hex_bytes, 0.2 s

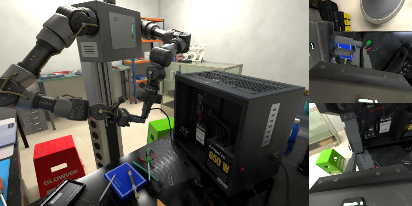R -71 353 700, 83 39 39, 43 -1 -90, 23. L -54 334 708, -28 95 -13, 86 31 40, 7. Base. Camera 1321, -1 36 93, 100 2 0

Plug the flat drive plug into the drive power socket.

800800800800800800FFE800800800800800800FFF800800800
